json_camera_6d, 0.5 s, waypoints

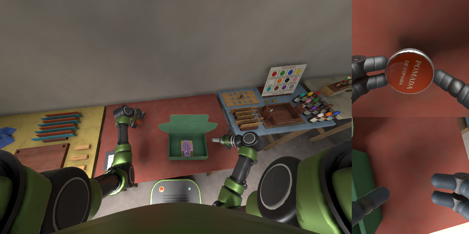R 290 153 806, 4 20 98, 100 8 -6, 47, tips 0 -32 129, 12 31 130, -12 31 130. L -280 42 958, -6 51 86, 60 -67 44, 49, tips 0 33 130, 12 -33 132, -12 -32 131. Base. Camera 881, 0 -52 -85
{"right": {"position": [0.290, 0.153, 0.806], "rotation": [0.088, -0.976, 0.198, 0.995, 0.078, -0.056], "gripper": 0.047, "thumb": [0.000, -0.032, 0.129], "index": [0.012, 0.031, 0.130], "middle": [-0.012, 0.031, 0.130]}, "left": {"position": [-0.280, 0.042, 0.958], "rotation": [-0.799, -0.541, 0.262, 0.598, -0.671, 0.438], "gripper": 0.049, "thumb": [0.000, 0.033, 0.130], "index": [0.012, -0.033, 0.132], "middle": [-0.012, -0.032, 0.131]}, "base": [0.000, 0.000, 0.000]}

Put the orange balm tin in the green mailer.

{"right": {"position": [0.290, 0.153, 0.806], "rotation": [0.088, -0.977, 0.196, 0.995, 0.079, -0.055], "gripper": 0.046, "thumb": [0.000, -0.033, 0.129], "index": [0.012, 0.031, 0.130], "middle": [-0.012, 0.031, 0.130]}, "left": {"position": [-0.165, 0.156, 0.838], "rotation": [-0.427, -0.800, 0.423, 0.903, -0.352, 0.246], "gripper": 0.034, "thumb": [0.000, 0.027, 0.128], "index": [0.012, -0.028, 0.130], "middle": [-0.012, -0.028, 0.130]}, "base": [0.000, 0.000, 0.000]}
